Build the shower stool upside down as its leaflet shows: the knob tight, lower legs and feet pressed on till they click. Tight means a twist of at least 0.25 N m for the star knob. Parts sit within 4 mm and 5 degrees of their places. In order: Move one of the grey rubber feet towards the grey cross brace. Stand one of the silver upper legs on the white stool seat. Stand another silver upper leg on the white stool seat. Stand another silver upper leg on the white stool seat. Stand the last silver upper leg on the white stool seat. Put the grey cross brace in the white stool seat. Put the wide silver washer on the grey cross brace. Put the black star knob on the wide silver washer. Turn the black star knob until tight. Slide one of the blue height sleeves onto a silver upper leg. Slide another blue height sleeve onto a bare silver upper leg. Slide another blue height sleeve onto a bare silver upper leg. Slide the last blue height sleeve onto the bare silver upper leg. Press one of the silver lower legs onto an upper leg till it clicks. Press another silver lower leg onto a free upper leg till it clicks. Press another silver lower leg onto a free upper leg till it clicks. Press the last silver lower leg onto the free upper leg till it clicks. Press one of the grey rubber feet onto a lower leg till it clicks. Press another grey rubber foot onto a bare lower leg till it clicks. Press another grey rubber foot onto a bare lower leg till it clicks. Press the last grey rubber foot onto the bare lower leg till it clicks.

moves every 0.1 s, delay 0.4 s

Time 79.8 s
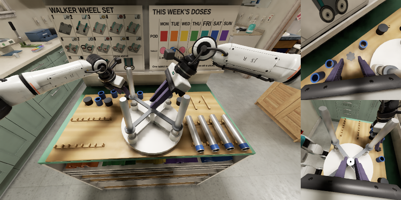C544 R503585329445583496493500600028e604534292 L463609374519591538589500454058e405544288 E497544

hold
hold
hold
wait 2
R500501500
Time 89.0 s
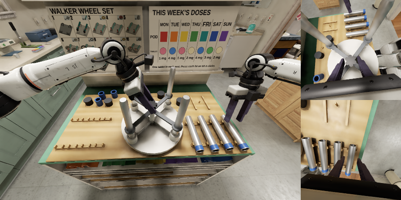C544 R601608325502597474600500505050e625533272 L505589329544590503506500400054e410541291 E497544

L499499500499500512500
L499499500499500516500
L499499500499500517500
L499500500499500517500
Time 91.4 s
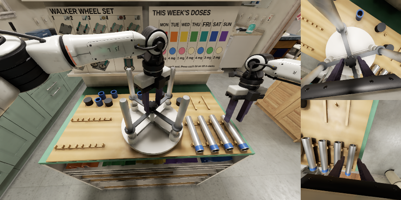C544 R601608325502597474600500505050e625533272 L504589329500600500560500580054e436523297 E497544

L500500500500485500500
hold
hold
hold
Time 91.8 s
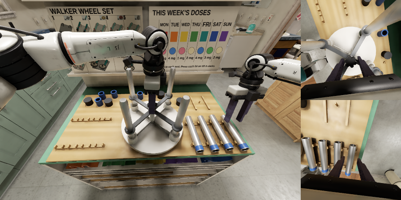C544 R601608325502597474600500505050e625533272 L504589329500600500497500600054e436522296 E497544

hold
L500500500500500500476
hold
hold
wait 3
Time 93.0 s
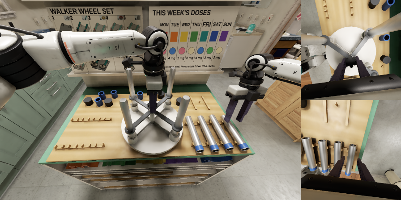C544 R601608325502597474600500505050e625533272 L504589329500600500496500600038e436522296 E497544

L500500500500555500500
L500500500500555500500
L500500500500555500500
L500500500500554500500
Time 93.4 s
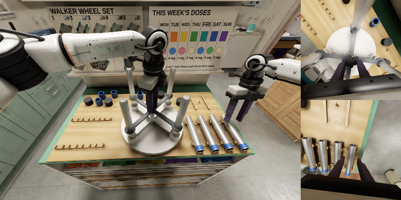C544 R601608325502597474600500505050e625533272 L504589329500600500560500580038e436524297 E497544

L500500500500554500500
L500500500500555500500
L500500500500555500500
L500500500500555500500
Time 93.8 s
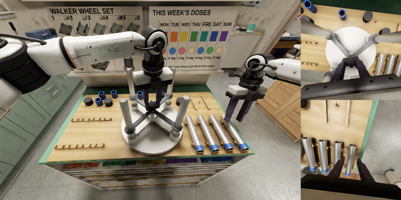C544 R601608325502597474600500505050e625533272 L504589329500600500600500509038e436526297 E497544

L500500500500555500500
L500500500500555500500
L500500500500554500500
L500500500501554500500
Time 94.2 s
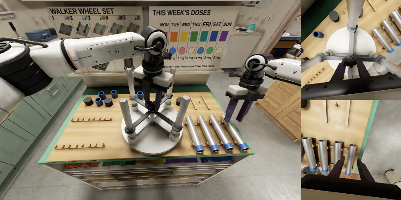C544 R601608325502597474600500505050e625533272 L504589329500600500580500440038e436527297 E497544

L500500500501555500500
L500500500501555500500
L500500500501555500500
L500500500501555500500
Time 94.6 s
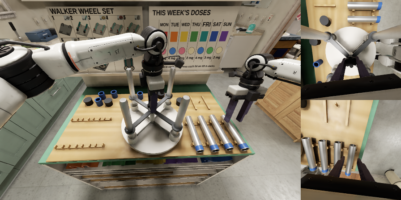C544 R601608325502597474600500505050e625533272 L504590329500600500500500400038e436529297 E497544

L500500500500555500500
L500500500500555500500
L500500500500554500500
L500500500500554500500
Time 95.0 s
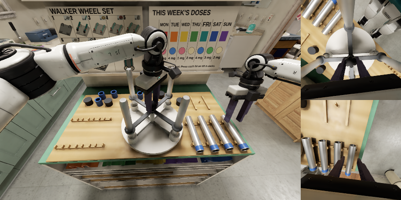C544 R601609325502597474600500505050e625533272 L504590329500600500425500433038e436530298 E497544

L500500500500555500500
L500500500500553500500
L500500500500550500500
L500500500500537500515
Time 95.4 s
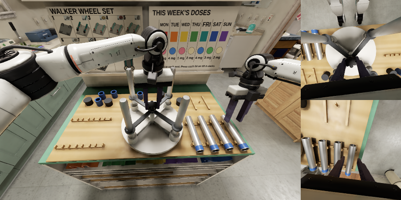C544 R601608325502597474600500505050e625533272 L504590329500600500400500510038e436531298 E497544

L500500500500517500500
hold
hold
L500500500500500500500
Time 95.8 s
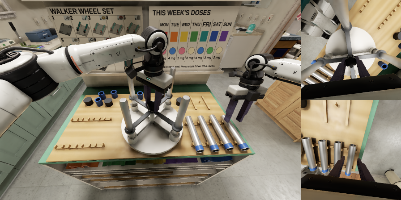C544 R601608325502597474600500505050e625533272 L504590329500600500435500576038e436531298 E497544

hold
L500500500500490500500
L500500500500473500500
L500500500500459500500
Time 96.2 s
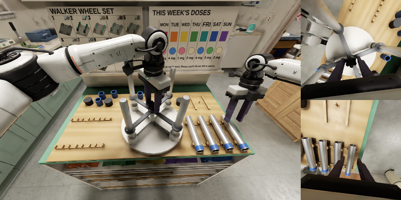C544 R601608325502597474600500505050e625533272 L504590329500600500442500581053e436531298 E497544

L500500500500451500500
L500500500500447500500
L500500500500445500500
L500500500500445499500
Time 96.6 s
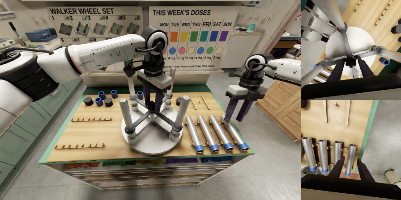C544 R601608325502597474600500505050e625533272 L504590329500600500422500563053e436531298 E497544

L500500500500445499500e497494499
L500500500500445500500
L500500500500446500500
L501500500500446500500
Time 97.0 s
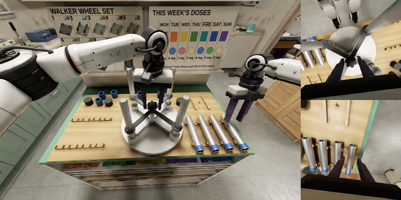C544 R601608325502597474600500505050e625533272 L504590329500600500401500487053e436531298 E497544

L500500500500445500500
L500500500500445500500
L500500500500446500500
L500500500500446500500
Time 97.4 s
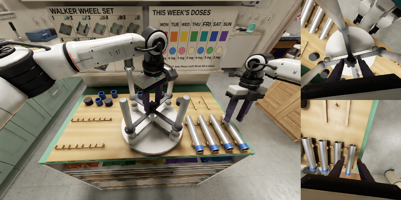C544 R601608325502597474600500505050e625533272 L504590329500600500443500418053e436528297 E497544

L500500500500445500500
L500500500500445499500
L500500500501446500500
L499500500500446500500
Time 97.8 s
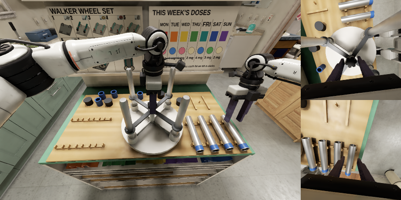C544 R601608325502597474600500505050e625533272 L504590329500600500523500403053e436527297 E497544

L500500500500445500500
L500500500500445500500
L501500500500446500500
L500500500500446500500
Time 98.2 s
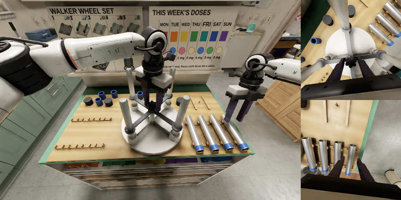C544 R601608325502597474600500505050e625533272 L504590329500600500587500451053e436526297 E497544

L500500500500445500500
L500499500500448500500
L500499500500453500500
L500500500500466500500
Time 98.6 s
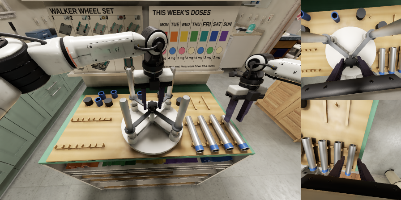C544 R601608325502597474600500505050e625533272 L504590329500600500595500532053e436524297 E497544

L500501500500485500500
hold
L500500500500500500500
L500500500500500500477
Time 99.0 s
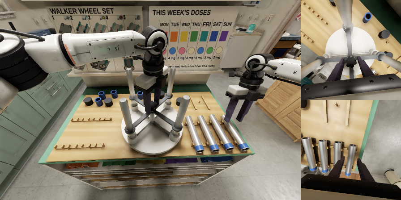C544 R601608325502597474600500505050e625533272 L504589329500600500548500588053e436523297 E497544

hold
hold
hold
hold
hold
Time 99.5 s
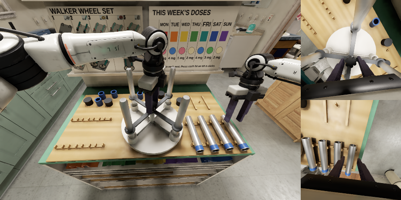C544 R601608325502597474600500505050e625533272 L504590329500600500541500591053e436523297 E497544

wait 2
L500500500500518500500
L500500500500537500500
L500500500500547500500
L500500500500552500500
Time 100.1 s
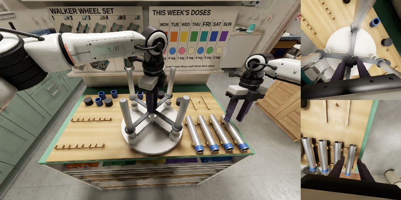C544 R601608325502597474600500505050e625533272 L504590329500600500542500591038e436523297 E497544

L500500500500554500500
L500500500500555500500
L500500500500555500500
L500500500500555500500
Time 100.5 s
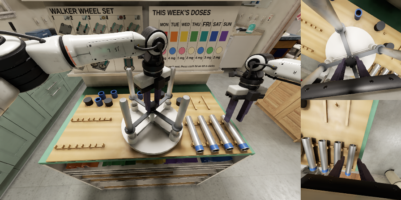C544 R601608325502597474600500505050e625533272 L504590329500600500589500546038e436524297 E497544

L500500500500555500500
L500500500500554500500
L500500500500554500500
L500500500500555500500
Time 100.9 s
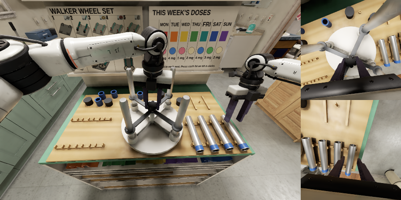C544 R601608325502597474600500505050e625533272 L504590329500600500594500465038e436526297 E497544

L500500500500555500500
L500500500500555500500
L500500500500555500500
L500500500500555500500
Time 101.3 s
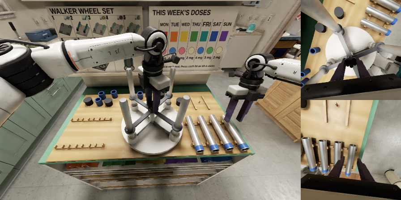C544 R601608325502597474600500505050e625533272 L504590329500600500537500407038e436528297 E497544

L500500500500555500500
L500500500500554500500
L500500500500554500500
L500500500500555500500
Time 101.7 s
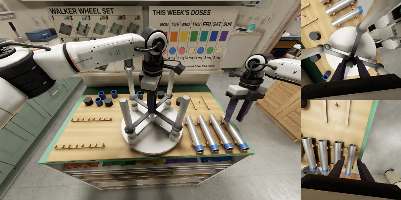C544 R601608325502597474600500505050e625533272 L504590329500600500456500410038e436529298 E497544

L500500500500555500500
L500500500500555500500
L500500500500555500500
L500500500500554500500
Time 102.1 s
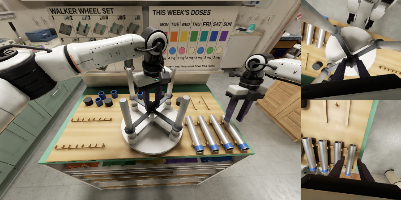C544 R601608325502597474600500505050e625533272 L504590329500600500404500473038e436530298 E497544

L500500500500549500500
L500500500500542500515
L500500500500525500500
hold
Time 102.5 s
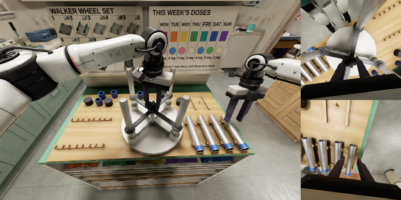C544 R601608325502597474600500505050e625533272 L504590329500600500415500553038e436531298 E497544

L500500500500501500500
L500500500500497500500
L500500500500482500500
L500500500500465500500
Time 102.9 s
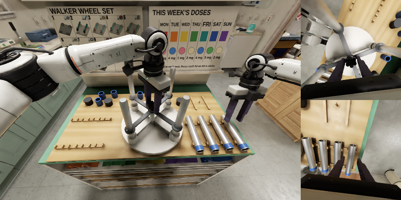C544 R601608325502597474600500505050e625533272 L504590329500600500442500582053e436531298 E497544

L500500500500454500500
L500500500500448500500
L500500500500446500500
L500500500500445500500
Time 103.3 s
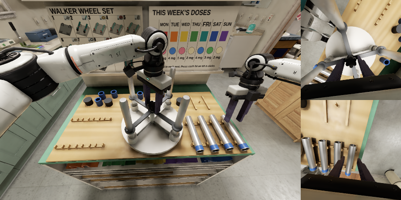C544 R601608325502597474600500505050e625533272 L504590329500600500428500569053e436531298 E497544

L500500500500445499500
L500500500500445499500
L500500500500445500500
L500500500500446500500e499493499
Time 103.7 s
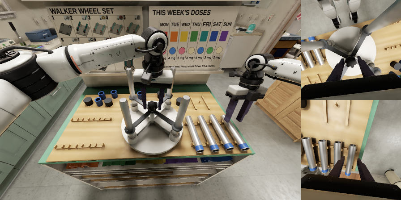C544 R601608325502597474600500505050e625533272 L504590329499600500401499487053e436531298 E497544

L500500500500446500500
L500500500500445500500
L500500500500445500500
L500500500500446500500
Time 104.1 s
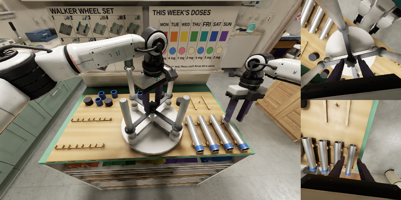C544 R601608325502597474600500505050e625533272 L504590329500600500443500418053e436529298 E497544

L500500500500446500500
L500500500500445499500
L500500500500445499500
L500500500500446500500
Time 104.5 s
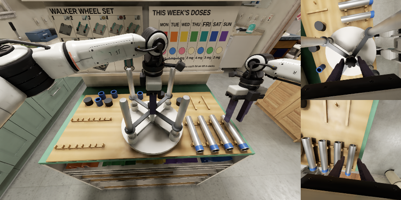C544 R601608325502597474600500505050e625533272 L504590329500600500523500403053e436528297 E497544

L500500500500446500500
L500500500500445500500
L500500500500445500500
L500499500500446500500
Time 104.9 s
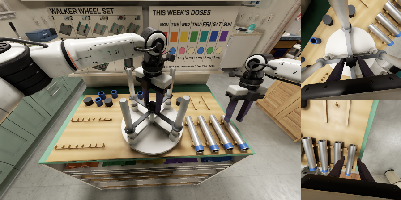C544 R601608325502597474600500505050e625533272 L504590329500600500582500443053e436527297 E497544

L500500500500446500500
L500500500500446500500
L500500500500450500500
L500500500500458500500
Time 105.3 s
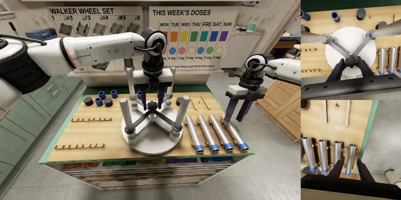C544 R601608325502597474600500505050e625533272 L504590329500600500595500532053e436525297 E497544

L500500500500476500500
L500500500500492500500
hold
L500500500499500500477
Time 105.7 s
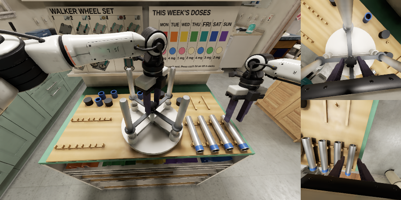C544 R601608325502597474600500505050e625533272 L504590329500600501548499588053e436523297 E497544

hold
hold
hold
hold
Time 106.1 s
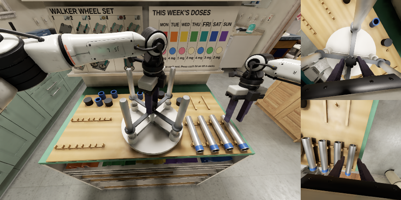C544 R601608325502597474600500505050e625533272 L504590329500600500541500591053e436523297 E497544

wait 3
L500500500501518500500
L500500500501537500500
L500500500500547500500
L500500500500552500500
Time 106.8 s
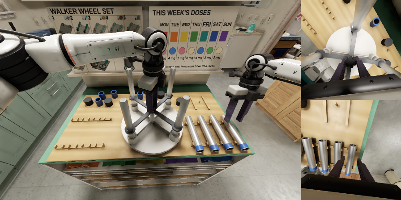C544 R601608325502597474600500505050e625533272 L504590329500600500541500591038e436523297 E497544

L500500500501555500500
L500500500500555500500
L500500500500554500500
L500500500501555500500
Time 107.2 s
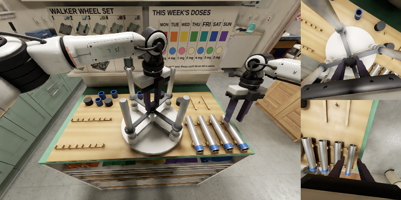C544 R601608325502597474600500505050e625533272 L504590329500600500584500555038e436524297 E497544

L500500500500555500500
L500500500500555500500
L500500500500555500500
L500500500500554500500
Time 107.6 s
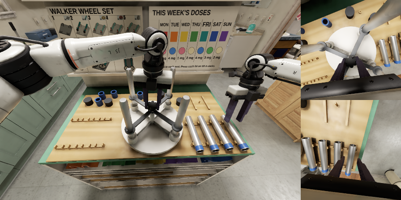C544 R601608325502597474600500505050e625533272 L504590329500600500597500475038e436526297 E497544

L500500500500554500500
L500500500500555500500
L500500500500555500500
L500500500500555500500
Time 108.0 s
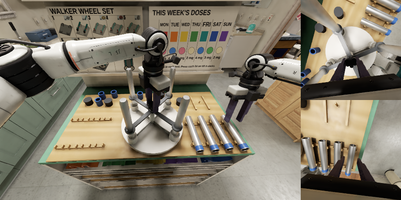C544 R601608325502597474600500505050e625533272 L504590329500600500537500407038e436528297 E497544

L500500500500555500500
L500500500500554500500
L500500500500554500500
L500500500500555500500
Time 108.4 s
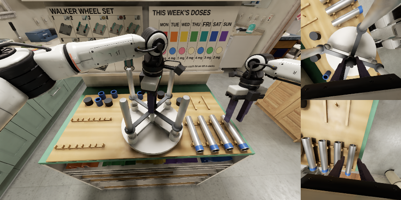C544 R601608325502597474600500505050e625533272 L504590329500600500465500406038e436529298 E497544

L500500500500555500500
L500500500500555500500
L500500500500555500500
L500501500500554500500
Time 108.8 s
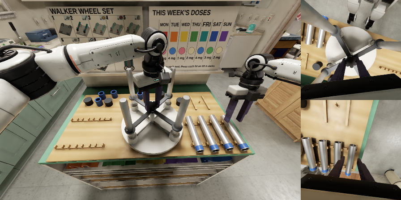C544 R601608325502597474600500505050e625533272 L504590329500600500404500473038e436530298 E497544

L500501500500549500500
L500501500500542500515
L500500500500525500500
hold
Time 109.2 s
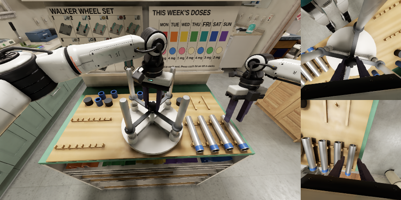C544 R601608325502597474600500505050e625533272 L504590329500600500415500553038e436531298 E497544

L500500500500501500500
L500500500500497500500
L500500500500482500500
L500500500500465500500
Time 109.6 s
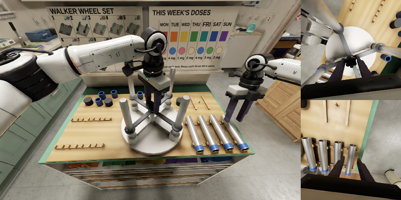C544 R601608325502597474600500505050e625533272 L504590329500600500442500582053e436532298 E497544

L500500500500454500500
L500500501500448500500
L500500501500446500500
L500500500500445500500
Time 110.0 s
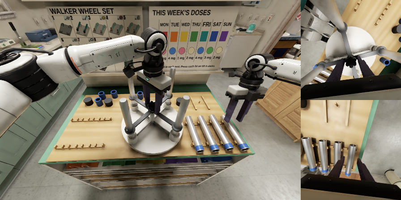C544 R601608325502597474600500505050e625533272 L504590329500600500422500563053e436532298 E497544

L500500499500445500500
L500500500500446500500
L500500500500446500500
L501500500500445499500
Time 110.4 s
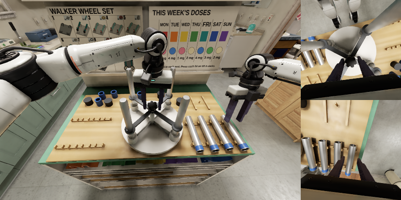C544 R601608325502597474600500505050e625533272 L504590329500600500401500487053e436531298 E497544

L500500500500445499500
L499500500500445500500
L500500500500446500500e499494499
L501500500500446500500
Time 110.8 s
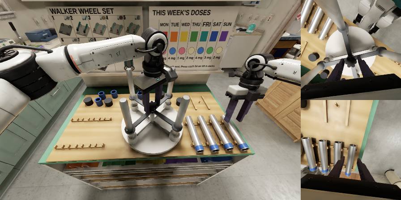C544 R601608325502597474600500505050e625533272 L504590329500600500443500418053e436530298 E497544

L500500500500445500500
L500500500500445500500
L500500500500446500500
L500500500500446500500
